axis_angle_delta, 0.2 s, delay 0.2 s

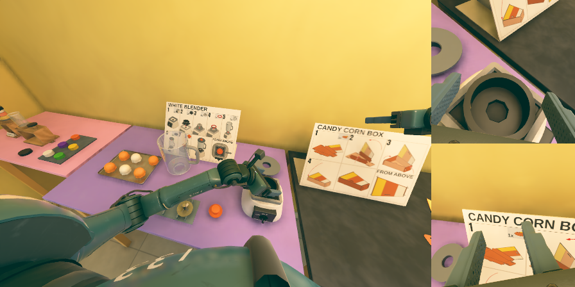R 665 -398 353, 78 30 -54, 36 -93 0, 42. L 474 -87 150, 45 -67 -59, -83 -55 0, 94. Base. Head 15 40. Camera 111 22 606, 74 20 -64, 26 -97 0

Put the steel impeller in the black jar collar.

right position: 0.0 0.0 0.0
left position: 4.8 4.6 3.5; rotation: -0.60 -0.34 -0.73 5.2
base: 0.0 0.0 0.0
